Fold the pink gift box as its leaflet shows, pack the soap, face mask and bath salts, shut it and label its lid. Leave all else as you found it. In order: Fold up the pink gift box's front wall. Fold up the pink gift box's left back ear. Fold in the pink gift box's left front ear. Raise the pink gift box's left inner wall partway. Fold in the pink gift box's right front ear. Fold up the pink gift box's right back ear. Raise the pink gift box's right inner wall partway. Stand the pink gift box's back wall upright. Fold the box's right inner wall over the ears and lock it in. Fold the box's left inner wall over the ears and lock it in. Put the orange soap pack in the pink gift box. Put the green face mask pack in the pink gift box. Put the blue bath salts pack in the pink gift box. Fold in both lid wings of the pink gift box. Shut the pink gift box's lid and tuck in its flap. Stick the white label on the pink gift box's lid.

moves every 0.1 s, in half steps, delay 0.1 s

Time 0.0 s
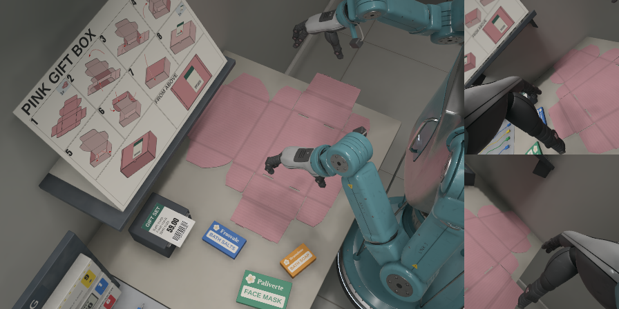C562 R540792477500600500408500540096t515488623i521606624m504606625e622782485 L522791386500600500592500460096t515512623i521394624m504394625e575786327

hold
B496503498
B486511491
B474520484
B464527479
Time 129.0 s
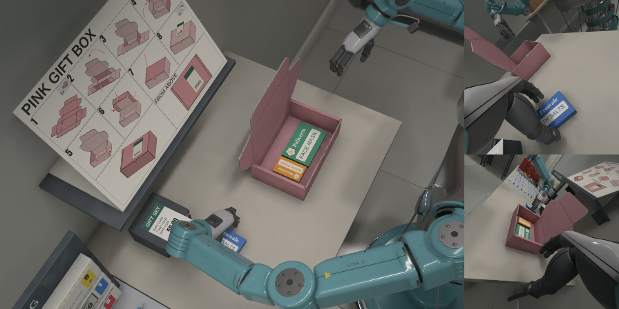C562 R563810477491600496416490447069t515505624i521589625m504589625e649796495 L477840367500600499444499417071t516496624i521410625m505410625e517770314

L500520500t500493500i500504500m500502500
L500510500t500499500i500501500m499500500
L500504500t500495500i500504500m500502500
Lt500502500i500499500
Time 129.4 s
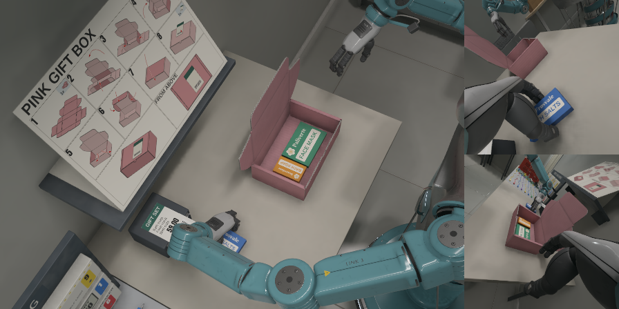C562 R563810477491600496416490447069t515505624i521589625m504589625e649796495 L477843367500600499444499417063t516491624i521414625m504412625e517773316

Lt500495500i500505500m500505500
Li500510500m500510500
Li500511500m500512500
Lt499500500i500501500m500505500
Lt500498500i500501500m500499500
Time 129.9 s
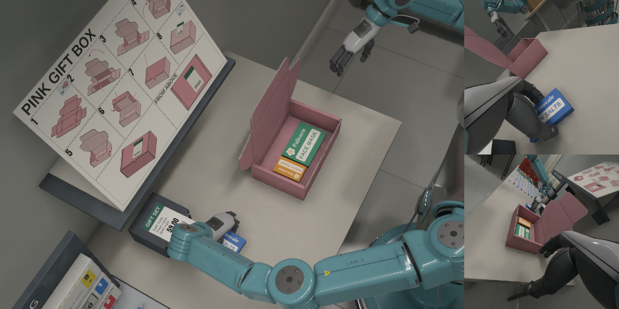C562 R563810477491600496416490447069t515505624i521589625m504589625e649796495 L477843367500600499444499417055t515490624i521420626m504420625e517773316

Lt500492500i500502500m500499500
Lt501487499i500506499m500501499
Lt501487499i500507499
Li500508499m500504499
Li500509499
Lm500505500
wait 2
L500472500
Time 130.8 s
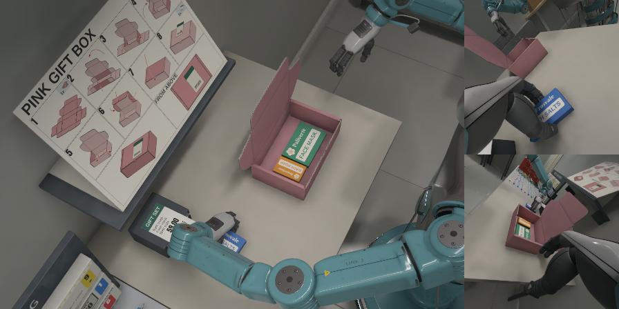C562 R563810477491600496416490447069t515505624i521589625m504589625e649796495 L477843367500600499444499417053t516488624i521420625m504420625e517773316

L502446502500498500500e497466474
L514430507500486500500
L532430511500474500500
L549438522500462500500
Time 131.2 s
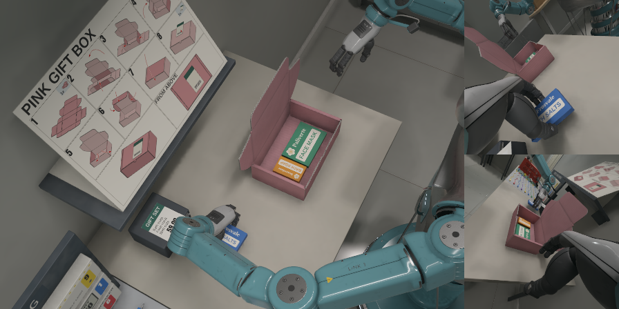C562 R563810477491600496416490447069t515505624i521589625m504589625e649796495 L479832368500600499450499414053t516488624i522420625m504420626e517767310

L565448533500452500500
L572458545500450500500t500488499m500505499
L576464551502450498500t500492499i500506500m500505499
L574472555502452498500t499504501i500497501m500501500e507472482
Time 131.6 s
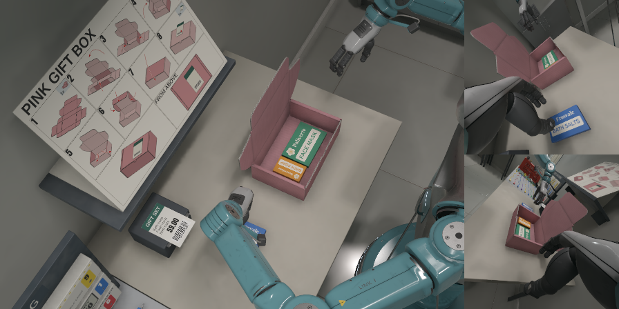C562 R563810477491600496416490447069t515505624i521589625m504589625e649796496 L492822376499600498481498402036t516477623i521428624m504424625e521760295

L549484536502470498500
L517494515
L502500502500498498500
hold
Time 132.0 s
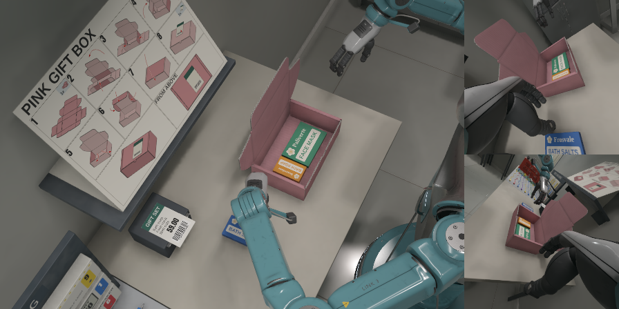C562 R563810477491600496416490447069t515505624i521589625m504589625e649796495 L500819382499600499499499400041t515481624i521425625m504425625e522756293

L500500500
L496506492500508500500t500504500i500496500m500496500
L481526469500532500500t500509500i500491500m500491500
L466542453500552500500t500503500i500497500m500497500
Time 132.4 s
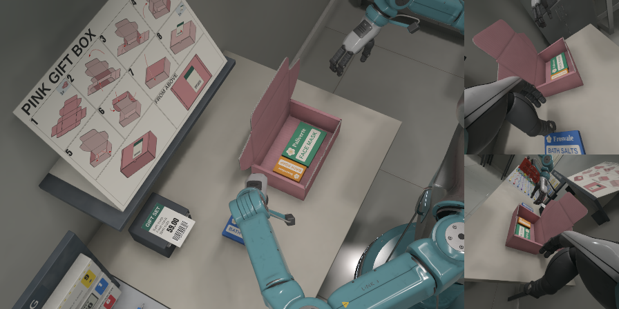C562 R563810477491600496416490447069t515505624i521589625m504589625e649796495 L499820381499600499494499400045t515483625i521423625m504423625e522757293

L452548456502558498500t500506500i500494500m500494500
L449538470502552500500t500509500i500491500m500491500
L471520485502530500500t500513500i500487500m500487500
L490506496
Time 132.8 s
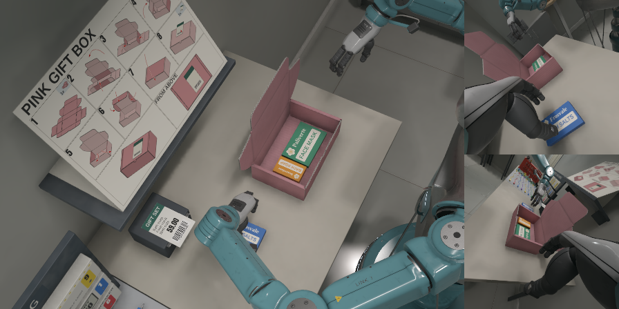C562 R563810477491600496416490447069t515505624i521589625m504589625e649796495 L490828373500600500458500409063t515492625i521414626m504414625e520763298

hold
L500500500498500502500
hold
hold
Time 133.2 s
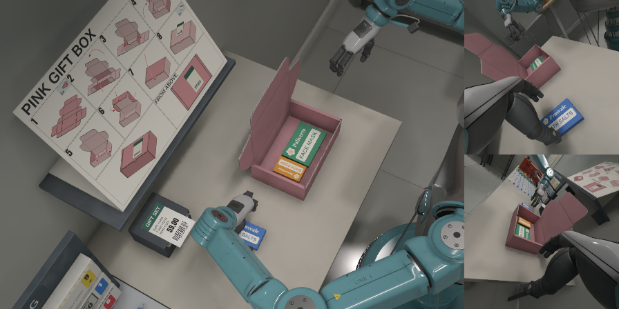C562 R563810477491600496416490447069t515505624i521589625m504589625e649796495 L490829372500600500456500410078t515500625i521407625m504406625e520764300

L500530500
L500558500500502500500t500498500i500502500m500503500
L500560500t500496500i500505500m500505500e497522516
L498542500t500496500m500505500
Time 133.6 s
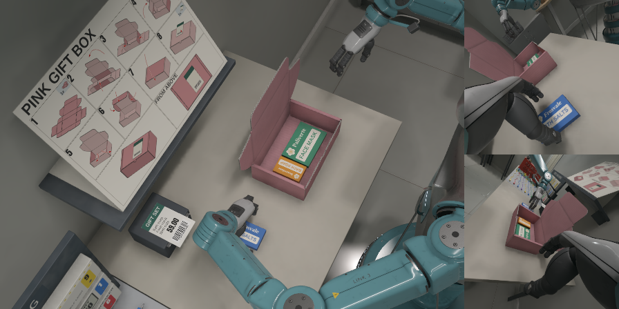C562 R563810477491600496416490447069t515505624i521589625m504589625e649796495 L490836372500600500456500410077t515499625i521408625m504408625e520766301

L500530498t500496500i500505500m500504500
L500526498t500499500i500501500m500501500
L500516500t500495500i500503500m500502500
Lt500499500i500501500
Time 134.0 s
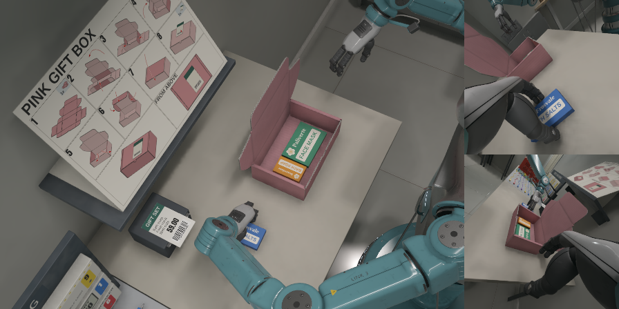C562 R563810477491600496416490447069t515505624i521589625m504589625e649796496 L490843372500600500456500410068t515496625i521412625m504412625e520769303

Lt500498500i500502500
Lt500494500i500505500m500503500
Lt500496500m500505500
Lt500491500i500509500m500510500
Lt500491500i500505500m500506500
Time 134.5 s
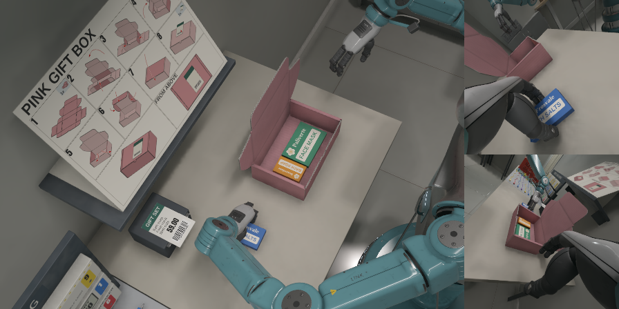C562 R563810477491600496416490447069t515505624i521589625m504589625e649796496 L490843372500600500456500410059t515490625i521417625m504415625e520770303

Lt500501500i500499500m500505500
Lt500497500i500501500m500499500
Lt500493499i500505499m500501499
Lt501487499i500508499m500502499
Lt501489499
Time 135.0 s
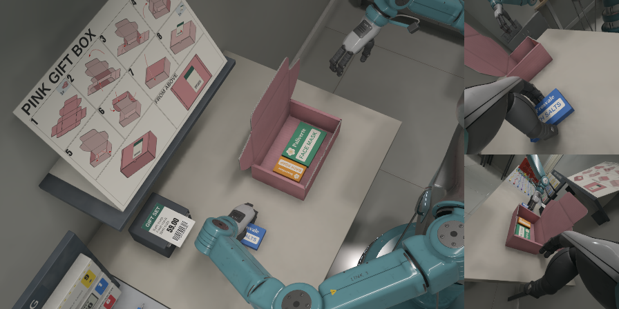C562 R563810477491600496416490447069t515505624i521589625m504589625e649796495 L490843372500600500456500410054t515489625i521420625m504419625e520770303

Lt501488499i499508500m500505500
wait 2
Li500508499
L500496500
L500474500
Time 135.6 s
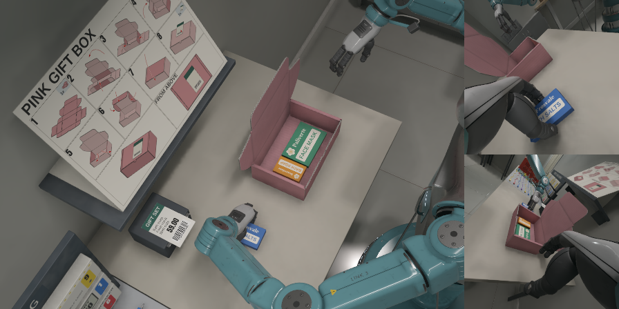C562 R563810477491600496416490447069t515505624i521589625m504589625e649796496 L490843372500600500456500410053t515488624i521420626m504420625e520770303

L502446500500498500500
L512428506500488500500
L523426515500474500500e509458462
L537432527500460500500e512458460
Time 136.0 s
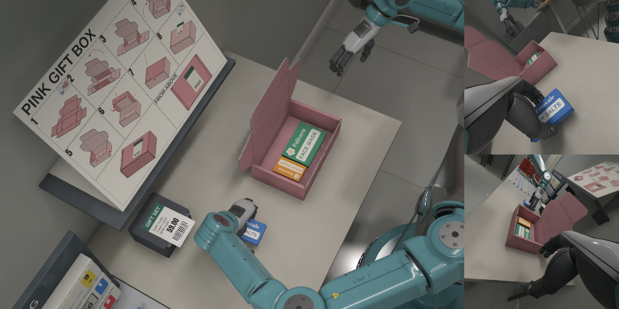C562 R563810477491600496416490447069t515505624i521589625m504589625e649796496 L490833373500600500459500409053t515488624i521420626m504420625e520765299

L551442540500452500500e511460466
L558454550500450498500
L562462558502450498500
L564472566502450498500
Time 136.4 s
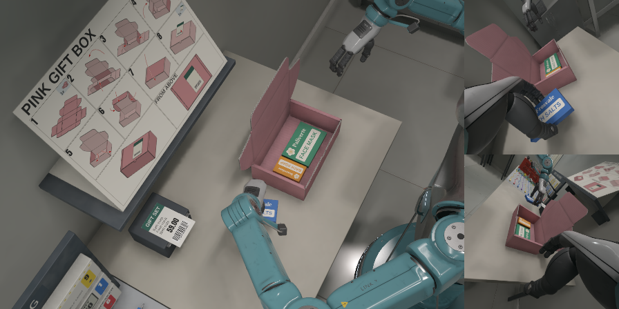C562 R563810477491600496416490447069t515505624i521589625m504589625e649796495 L500821380499600499490499400053t515488624i521420626m504420625e522757293

L563478572500450498500
L561484576500450498500
L557488578502450500500
L553492582502448500500
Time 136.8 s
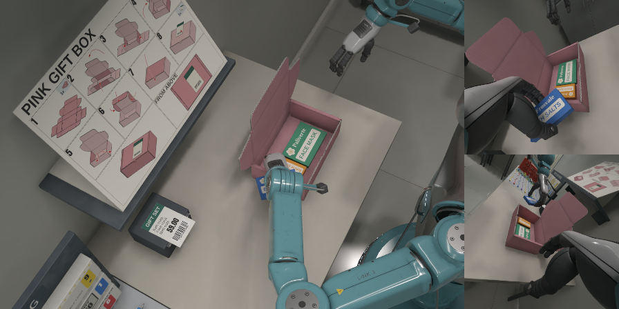C562 R563810477491600496416490447069t515505624i521589625m504589625e649796495 L513816395500600499526499403053t515488624i521420626m504420625e518754301

L549496584502448500500
L545500586502448500500e487514628
L541504586502450500500e499512634
L535508583500452500500e511516633
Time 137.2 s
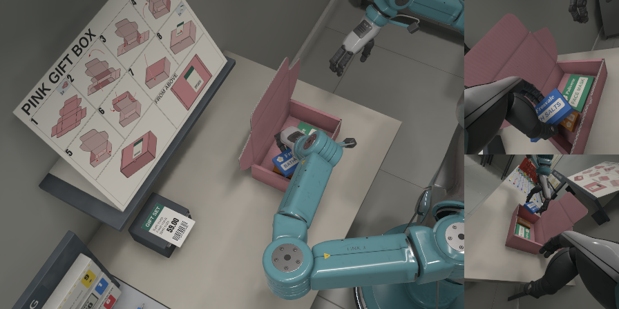C562 R563810477491600496416491447069t515505624i521589625m504589625e649796495 L524815413500600500560500420053t515488624i521420626m504420625e513758325

L531510579500454500500e521520623
L525510569500460500500e528518605
L520510559502468500500e529514583
L511508538502478500500
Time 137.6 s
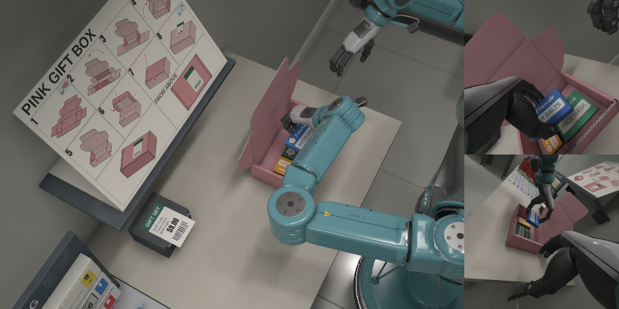C562 R563810477491600496416491447069t515505624i521589625m504589625e649796495 L530817430500600499583500444053t515488624i521420626m504420625e517761351

L505504518500490500500
L502500506500496500500
hold
L500500500t499488499m500504499
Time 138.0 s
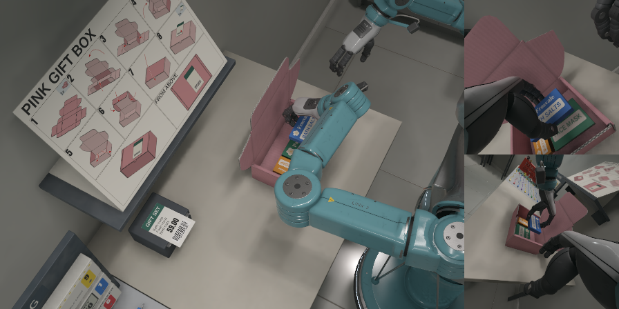C562 R563810477491600496416490447069t515505624i521589625m504589625e649796495 L532818436500600500588500453053t515488624i521420626m504420625e520763359

hold
L498506500
L498532500
L496560500
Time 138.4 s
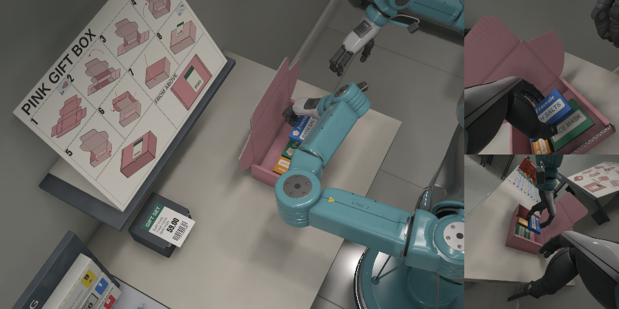C562 R563810477491600496416490447069t515505624i521589625m504589625e649796495 L532819436500600500588500453053t514488624i521421625m504420625e520763359

L496568502
L498562502e508528502
L500546500t502488499
L500532500
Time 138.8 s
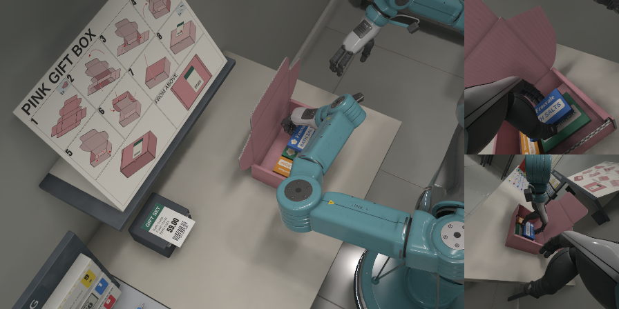C562 R563810477491600496416490447069t515505624i521589625m504589625e649796495 L531832436500600500588500453053t514488624i521421625m504420625e522770359

L500524500
L500522500t501491499i500506499m500503499
L500514500t500497500i500502500m500501500
Lt499500500i500499500m500499500
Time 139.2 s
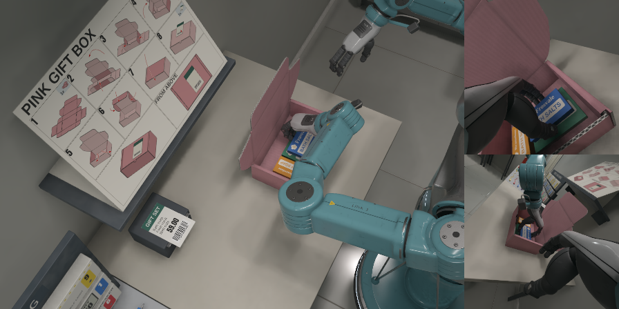C562 R563810477491600496416490447069t515505624i521589625m504589625e649796495 L531838436500600500588500453053t515488624i521421625m504420625e523773359

Lt499501500m500498500
Lt500502500i500498500m500498500
Lt500502500i500498500m500497500
Lt500504500i500494500m500496500
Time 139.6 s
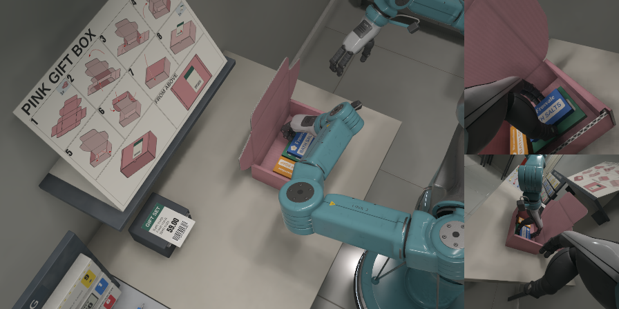C562 R563810477491600496416490447069t515505624i521589625m504589625e649796495 L531839436500600500588500453057t514490624i521419625m504418625e523774359

Lt500503500i500495500m500496500
Lt500501500i500497500
hold
hold
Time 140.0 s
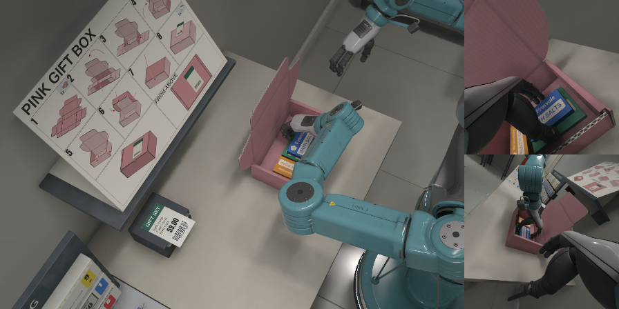C562 R563810477491600496416490447069t515505624i521589625m504589625e649796495 L531839436500600500588500453064t515493625i521414626m504414625e523774359

hold
R468474495506470500500t500501500i500498500m500498500 L502454498
R436448488512438500500t500503500i500497500m500497500 L504408496500504500500t501499500e484448495
R423432483516426503500t500505500i500498500m500499500 L505398486500520502500t501500500e475434477
R427432481516426503500t501508500i500496500m500498500 L505410472498540504500
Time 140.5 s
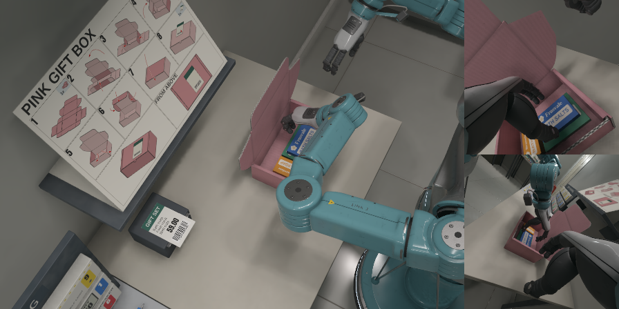C562 R555803475492600499434494425066t515506624i521587625m504587625e637793497 L531826435500600500587500450064t515493625i521414626m504414625e521768358

R425434483516426503500t500501500i500499500m500499500e366418489 L500420458496560504500t500499500m500501500
R420442489516426501500t500504500i500496500m500497500e380392485 L490428448496574504500t499500500m500501500
R418454497514434501500t500498500i500499500e395386476 L480436441496578504500t500496500i500502500
R426464505512446502500t500499500e411396463 L472442437496578504500t500499500i500501500m500501500
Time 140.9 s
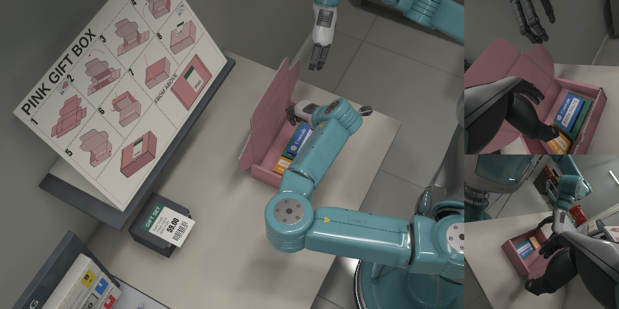C562 R538790472490599505484503401059t515511624i521584625m504586625e608776494 L531810426496600499556501417064t515493625i521414626m504414625e515756343

R454480506508470502500e447436472 L462448435496576504500t500497500i500502500m500501500
R484492503504490502500 L454450434496574504500t500501500i499500500
L446456440496572504500t500501500i500501500
L440460446498570504500t500501500
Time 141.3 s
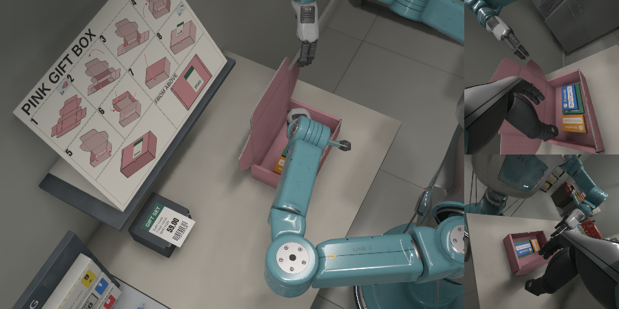C562 R530786473488599507503507400060t515510624i521584625m504585625e596762489 L522799412491600499503499400061t515491625i521415626m504415625e514747319

L432464449498570504500
L428466453496574504500
L423470465496576504500
L419474477496576506500
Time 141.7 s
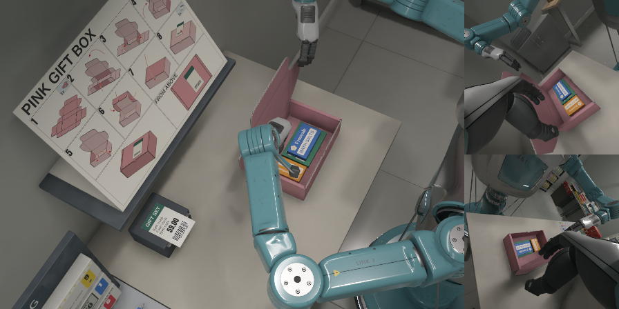C562 R530786473488599507503507400060t515510624i521584625m504585625e596762489 L508791401489599502453497412061t515491625i521416626m504415625e515748311

L422480491496570506500
L434486505496560506500
L456492508496542504500t500499500
hold
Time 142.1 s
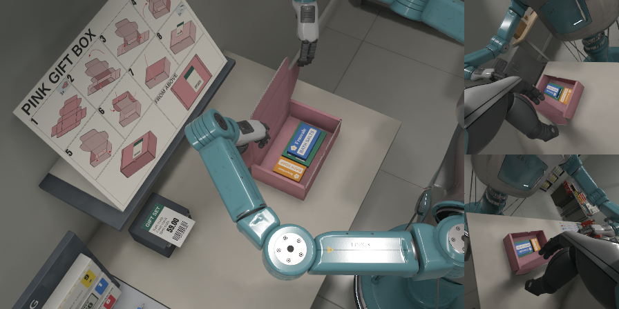C562 R530786473488599507503507400060t515510624i521584625m504585625e596762489 L493786400488599507418494443061t515491625i521416626m504415625e513748326

L496500502498504502500
hold
hold
R494514494 L504514508e500498502
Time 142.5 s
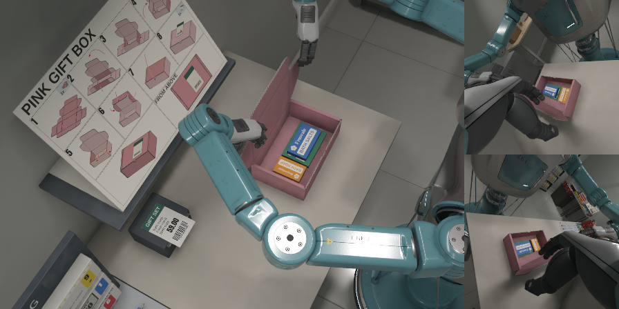C562 R530786473488599507503507400060t515510624i521584625m504585625e596762489 L491786400488599507415493447060t515491625i521416626m504415625e513748331

R487532483 L507532520
R483544475 L511544526
R481546473 L511548528
R483544473500502500500 L511546528
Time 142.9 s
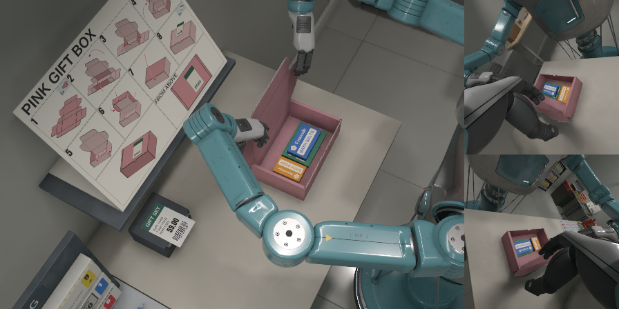C562 R528793469488599507503507400060t515510624i521584625m504585625e595765488 L493793405488599506415493447060t515491625i521416626m504415625e513750333

R485542475498504502500 L511542526502498500500
R491532480498514504500 L511532518504486500500m500501500
R499516484498530508500 L514516511508470502500
R507502486498542510500m500499500 L514504501510458502500t500498500i500501500e498500438
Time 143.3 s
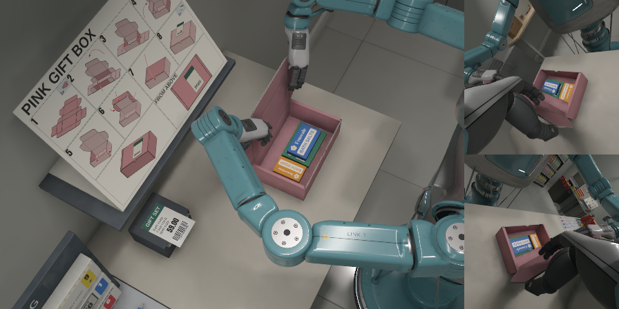C562 R525801464487599507495507400060t515510624i521584625m504585625e595770486 L495801410487599507419494441060t515491625i521416626m504415625e513754334

R510498488496546510500t500501500i500499500 L514498499512454502500t500493500i500504500m500502500e501494434
R510498490496546512500t500503500i500498500 L514496499512454502500t501488499i500507499m500504499
R508498490495544514500t501508500i500495500m500498500 L514496499514454503500t502485498i500510499m500506499
R508496488495542514500t502515499i500491499m500495499 L514496499514458505500t502484498i500510499m500507499
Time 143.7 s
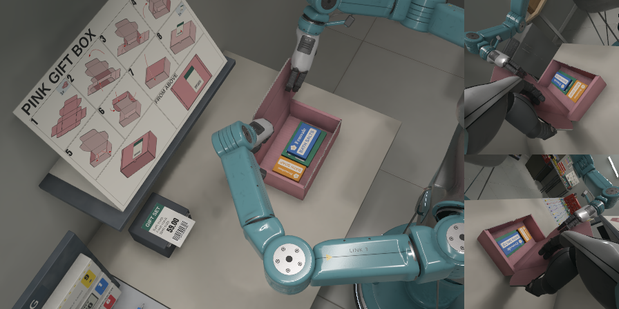C562 R527801462482598510462503408059t513509624i521583625m505584625e605777492 L498801410481598510443497418052t514486624i521421625m505417625e514754322

R507496486495540516500t503521498i500488499m499493499 L514496499516460505500t502491499i500505500
R506498488495538516500t503523496i500487498m499491498 L514496501516464505500t501495500i500501500
R506498488497532516500t502516497m499492499 L516496501514468507500t501500500i500497500m499501500
R507498486501522514500t502509499i500495500m500493500 L516498503512478508500t501503501i500496501m499500501
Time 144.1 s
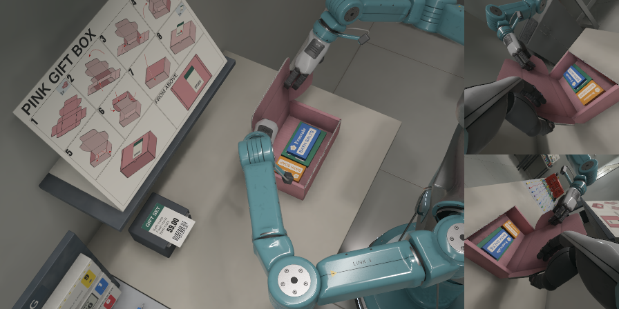C562 R528800460474596514438495422032t515526623i521569624m504576624e614782495 L501800409474596514468505405039t514479624i521427625m505423624e515753311

R507500486503510514500t501503501i500500501 L514500503510490510500i500499501m499499501
R506502488506502512500t501501501m500498501 L512504500508498510500t502500501i500499501e502496490
R506502488508498510500t501498501i500503501e516504505 L512504498506500510500t502493499i500504499m500501500
R506502488508498510500t500496501i500504501 L512502498506500512500t503483497i500508498m500504499
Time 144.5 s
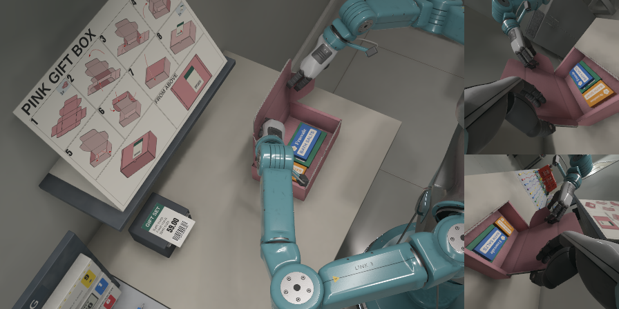C562 R529800458466592519433490426028t515526624i521567625m504571625e619785496 L503800410466592518474510404045t513484625i521425626m504423625e516752307

R506504488508498512500t500499500i500502500 L512502500508502512500t503475494i499514497m500507498
R506504488508498512500t501503499 L514502501506502512500t503474493i499513497m500507498
R506504488508496510500t502509499i500496500m500499500 L512502502504504512500t503478494i499512498m500508499
R506504490510492508500t503516497i500493499m500497499 L512502502503506514500t501489498i500505500m500505500
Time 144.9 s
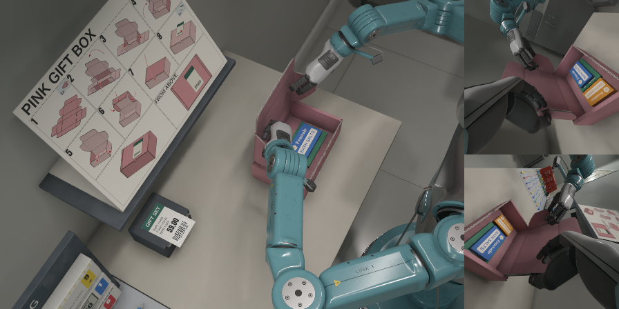C562 R530800455457587523435488425034t513521624i521570625m504571625e622786496 L506800410458588523472511405014t516464621i520439622m504430623e517753305

R506506490512490506500t503524494i500487497m500494498 L510502502501510514500t501491498i500504500m500504500
R504506490512488504500t503520494 L510500502497512514500t500498499i500499500m500501500
R502504490512486502500t503518494i499491497m500495499 L508500502497512514500t501494497i500502499m500501500
R504502492512488504500t501507498i499499500m500499500 L510502500498512512500t501493497
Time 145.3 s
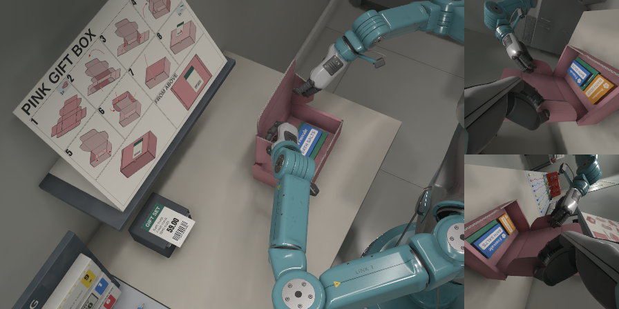C562 R531801454451583526441491419007t516539621i521558622m504566623e624787497 L508801410451583526464508407005t516459620i520443622m504435623e517754305

R506504492512488504500t501508497i500498499m500499500 L510504498498512512500
R508506492512490504500t501508497i500497499m500499500 L510506496498510512500t501488496i500507498m500506499
R508506494512492504500t501513495i500492498m500494499 L510506496500508512500i500508498m500507499
R510506494510492506500 L510508494500506512500t501488496i500509498
